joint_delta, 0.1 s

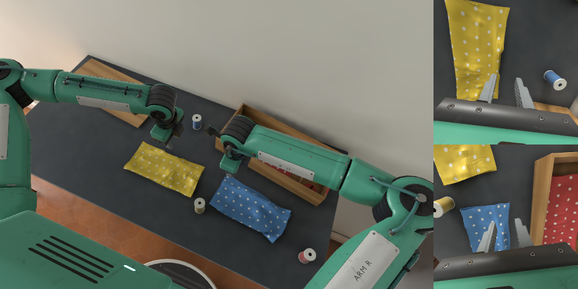R joints 103 27 -104 111 -86 78 -5, 516 -61 944, 6 -1 -100, 100 -5 6, 35. L joints 98 42 -98 115 90 -83 -20, 529 155 945, 8 -1 -100, 99 -6 8, 34. Torso joints 586. Base. Camera 134 -127 1706, 49 16 -85, 38 -92 5

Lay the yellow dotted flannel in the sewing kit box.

R496456513521513503553509 L501573501571507489508510 B500500500
